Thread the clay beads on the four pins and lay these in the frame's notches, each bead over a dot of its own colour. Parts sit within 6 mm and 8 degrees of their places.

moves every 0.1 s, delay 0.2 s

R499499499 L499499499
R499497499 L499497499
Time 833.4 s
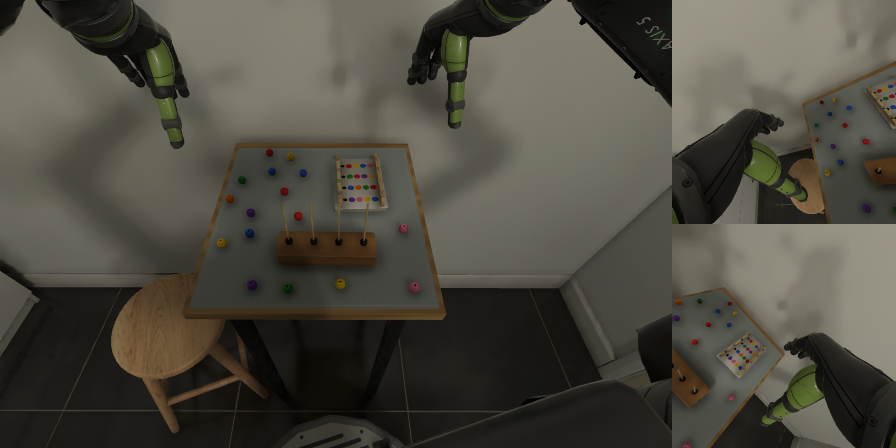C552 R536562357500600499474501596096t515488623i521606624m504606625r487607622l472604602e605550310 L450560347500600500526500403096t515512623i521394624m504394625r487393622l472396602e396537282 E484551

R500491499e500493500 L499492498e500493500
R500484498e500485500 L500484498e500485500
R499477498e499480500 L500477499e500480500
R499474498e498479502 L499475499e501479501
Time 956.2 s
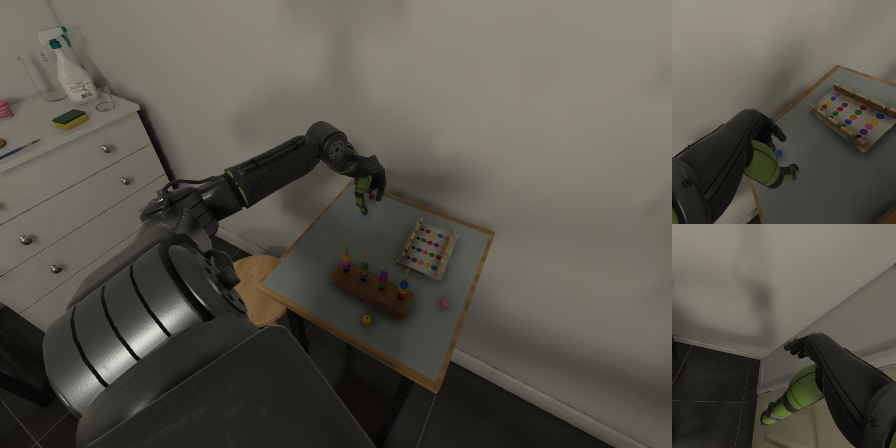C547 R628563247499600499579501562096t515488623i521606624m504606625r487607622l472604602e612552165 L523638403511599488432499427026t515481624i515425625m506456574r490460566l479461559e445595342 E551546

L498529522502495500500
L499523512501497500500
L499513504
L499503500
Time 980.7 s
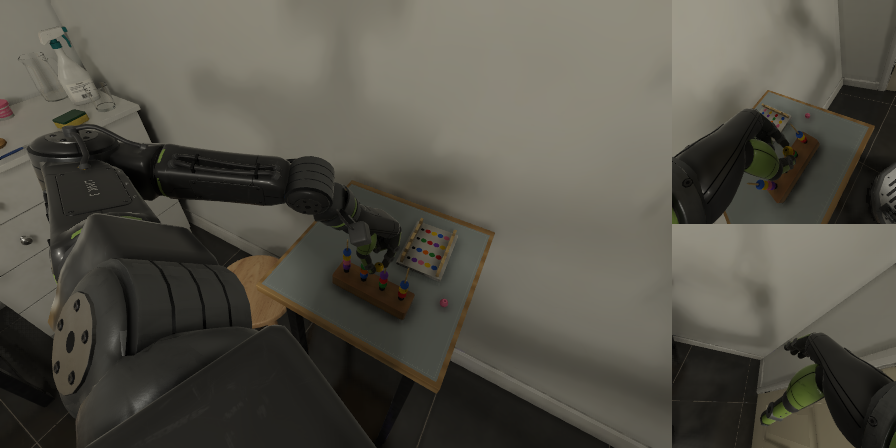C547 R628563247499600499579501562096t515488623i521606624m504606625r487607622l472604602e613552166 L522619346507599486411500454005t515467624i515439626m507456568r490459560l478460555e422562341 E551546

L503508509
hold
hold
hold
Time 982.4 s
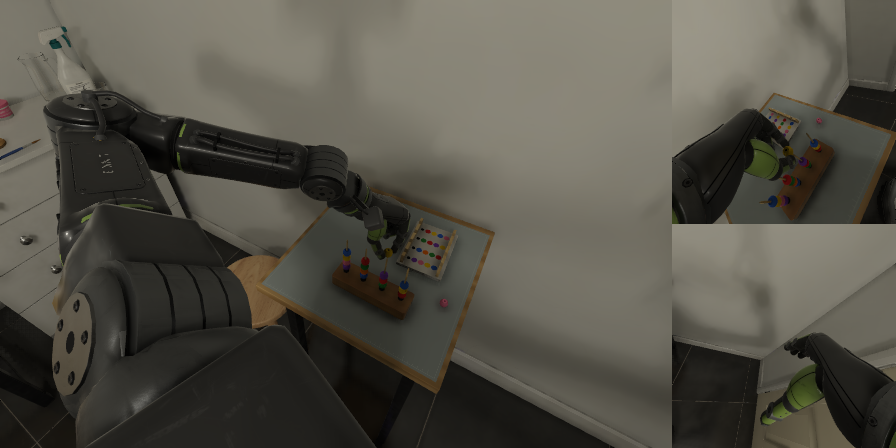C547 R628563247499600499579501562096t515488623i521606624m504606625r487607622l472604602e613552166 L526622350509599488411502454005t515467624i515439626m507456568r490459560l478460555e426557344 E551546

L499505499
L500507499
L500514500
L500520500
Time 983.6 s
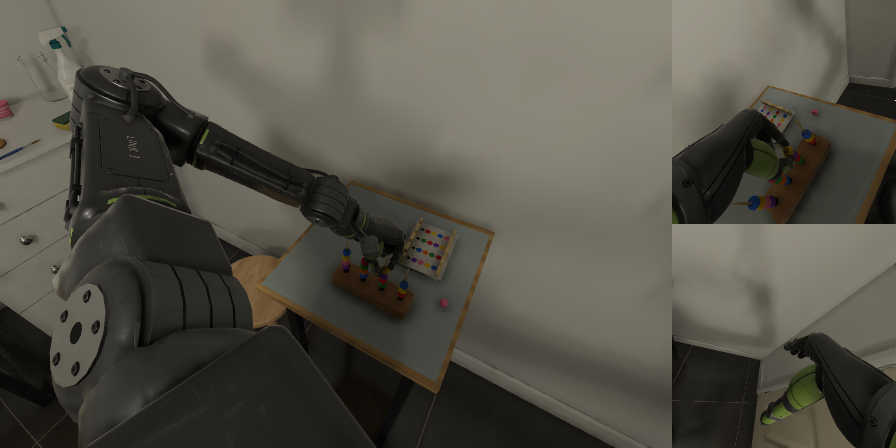C547 R628563247499600499579501562096t515488623i521606624m504606625r487607622l472604602e612552166 L526635350509599488411503454005t515467624i515439626m507456568r490459560l478460555e433551348 E551546

L499491499t500501500i500499500
L500483499t500503500i499497500
L500473499t500505500i499495500
L500466500t500507500i500493500m500500502r500500502l500500502
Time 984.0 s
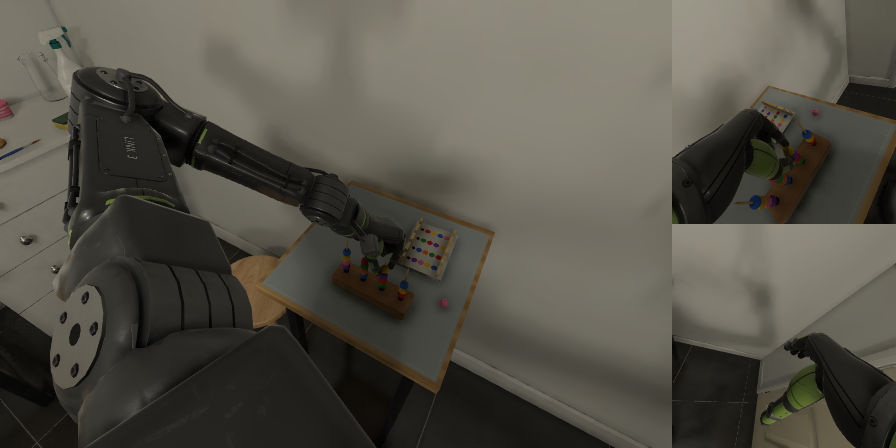C547 R628563247499600499579501562096t515488623i521606624m504606625r487607622l472604602e612552166 L526632350509599489411502454007t515469625i515438626m507456568r490459560l478460555e431552347 E551546

L499469499t500505500i500495500r500501503l501502503
L499475498m500499503
L499486498m500500502r500500502l500501503
L500495499m500500502r500500502l500500502
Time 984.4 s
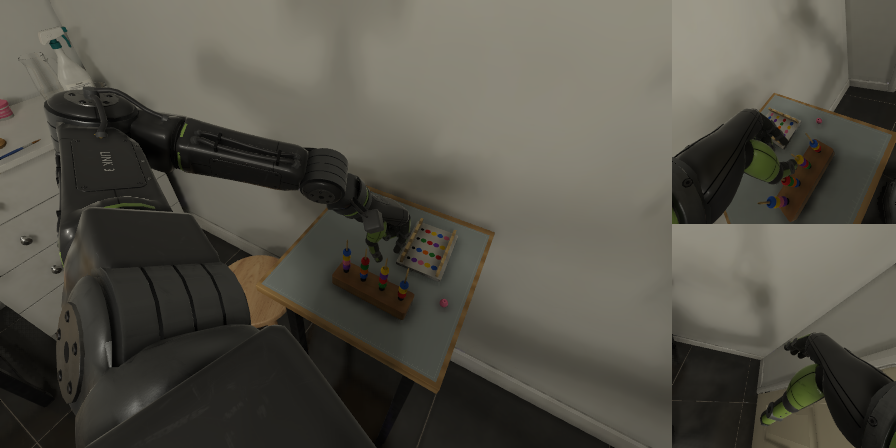C547 R628563247499600499579501562096t515488623i521606624m504606625r487607622l472604602e613552166 L526621350509599489412503454016t515475625i515432626m507456569r490459562l478460556e425557344 E551546

Lm499500502r500500502
Lm499500502
Lm500500502
L499498500
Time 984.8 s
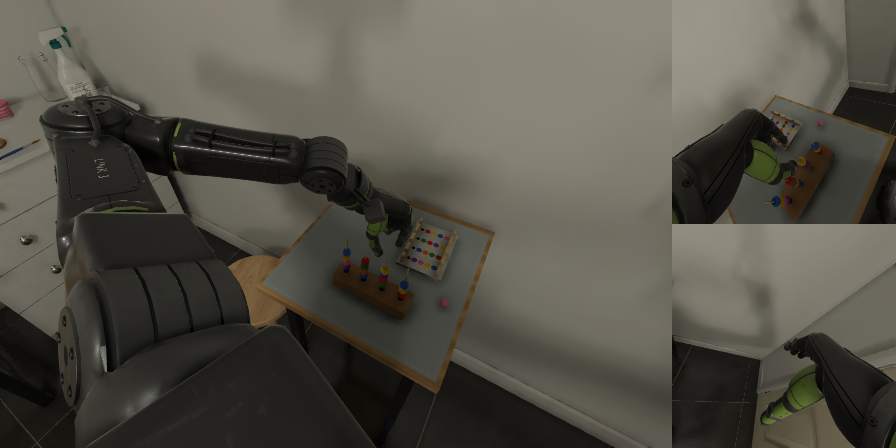C547 R628563247499600499579501562096t515488623i521606624m504606625r487607622l472604602e612552166 L526617350509599489411502454017t515476625i515431626m506456572r490460565l479461559e425558343 E551546

Lm500500501
L499497502500499500500
L498496503500498500500
L498495503499498499500
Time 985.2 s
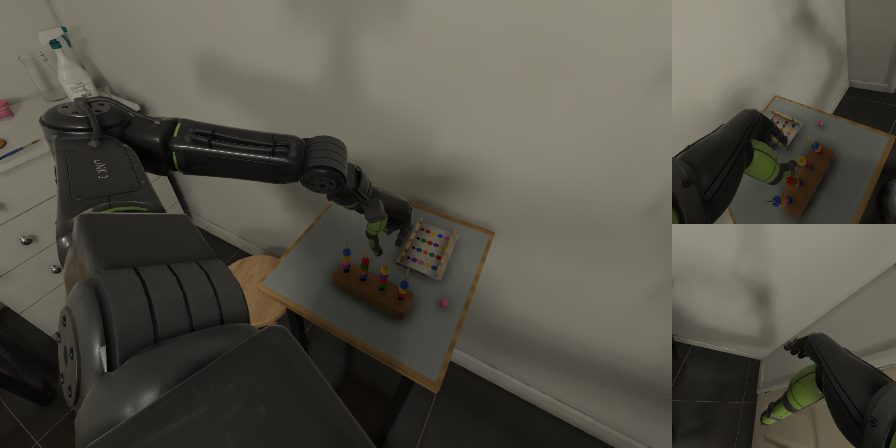C547 R628563247499600499579501562096t515488623i521606624m504606625r487607622l472604602e613552166 L526617351509599488412502453017t515476625i515431626m506457574r490460565l479461559e424559343 E551546

L498495503499498499500e498509497
L499494504499498500500e499511498
L500494503499498500500e501513499
L501493502499498499500e499514498
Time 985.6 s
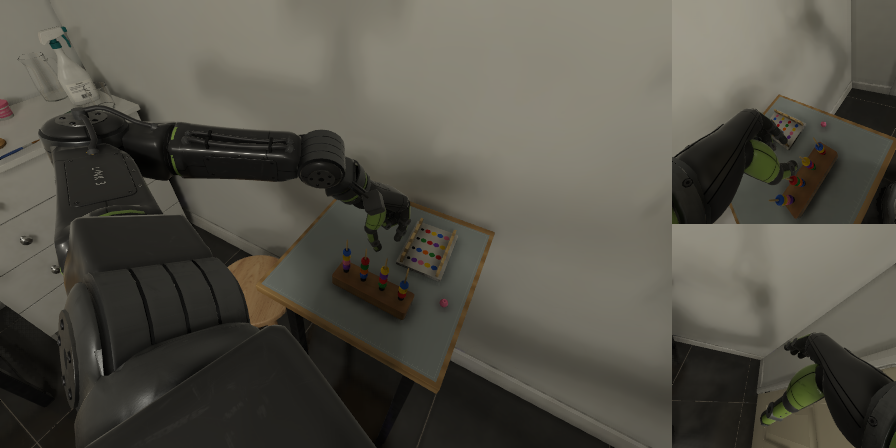C547 R628563247499600499579501562096t515488623i521606624m504606625r487607622l472604602e613552166 L525616352510599487413502451017t515476625i515431626m506457574r490460565l479461559e423561342 E551546

L502493501498499499500e502516499
L504492500497500499500e504517500
L506491497497501499500e507518501
L509491495497502498500e510518502
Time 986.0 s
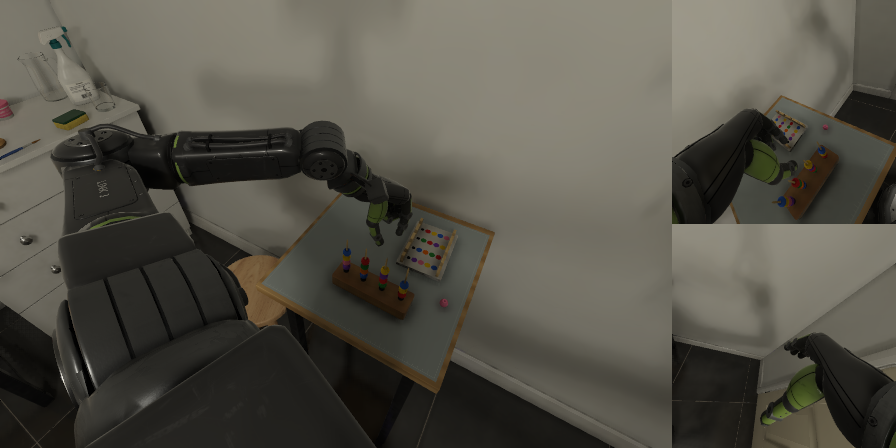C547 R628563247499600499579501562096t515488623i521606624m504606625r487607622l472604602e613552166 L527612353511598484414502449017t515476625i515431626m506457574r490460565l479461559e424570341 E551546

L512490493497503498500e513518504
L513488491497504499500e515519505
L515486489498506499500
L517485487498507499500
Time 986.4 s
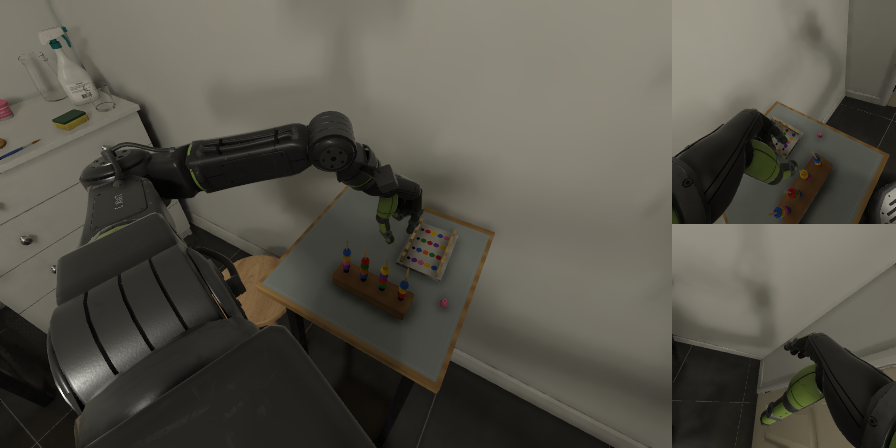C547 R628563247499600499579501562096t515488623i521606624m504606625r487607622l472604602e613552166 L532608350512597479412501453017t515476625i515431626m506457574r490460565l479461559e430578343 E551546

L517484485499508499500
L517483485500509499500e525507509
L517482484500510500500e526502511
L516481484501510500500e527502510
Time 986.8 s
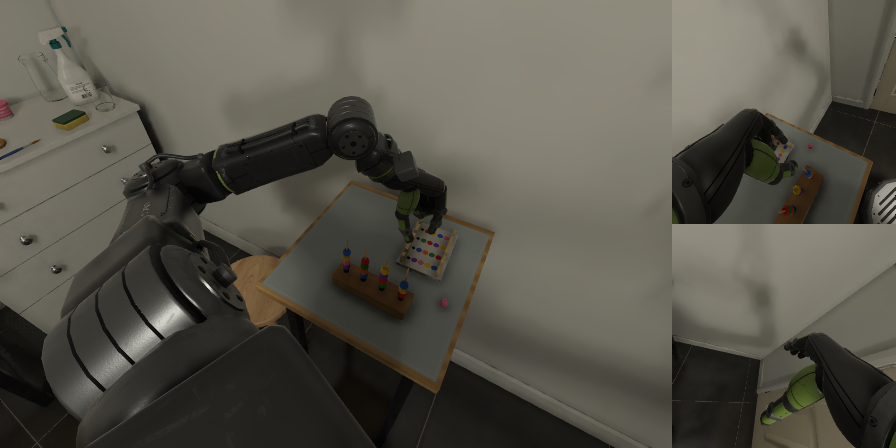C547 R628563247499600499579501562096t515488623i521606624m504606625r487607622l472604602e612552166 L539602344511596476407501464017t515476625i515431626m506457574r490460565l479461559e440583346 E551546

L514481484502510500500e526501509
L512482485503510500500e525498508
L511483486503509501500e524496508
L509484487503508501500e522494507
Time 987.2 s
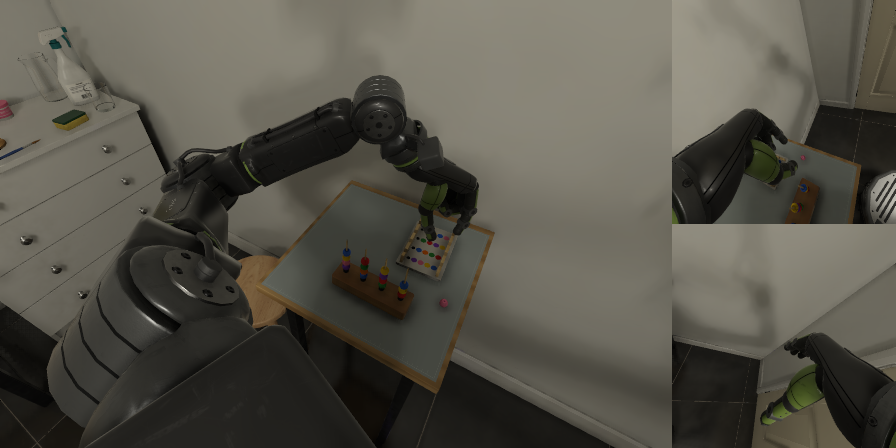C547 R628563247499600499579501562096t515488623i521606624m504606625r487607622l472604602e612552166 L545595339507597477403502477017t515476625i515431626m506457574r490460565l479461559e449583350 E551546

L507485488503508501500e519494506
L505487490503507501500e516493505
L504489492503505501500e514494504
L503491493502504501500e511496503
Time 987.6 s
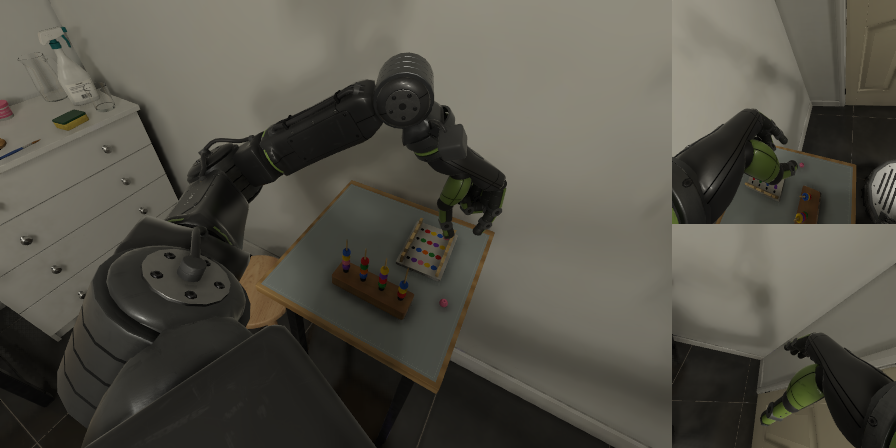C547 R628563247499600499579501562096t515488623i521606624m504606625r487607622l472604602e612552166 L549589333503598481401501489017t515476625i515431626m506457574r490460565l479461559e458581353 E551546

L502494495501503500500
L500496498501502500500
L499498499
L499499499
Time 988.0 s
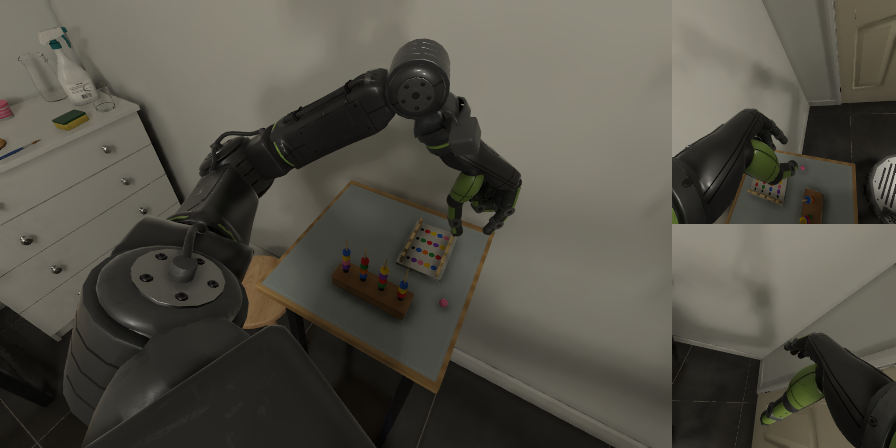C547 R628563247499600499579501562096t515488623i521606624m504606625r487607622l472604602e612552166 L550586331501599484400500495017t515476625i515431626m506457574r490460565l479461559e463579354 E551546

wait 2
L501500502t500506500i500495500
L502504504
L504517506
L505532508
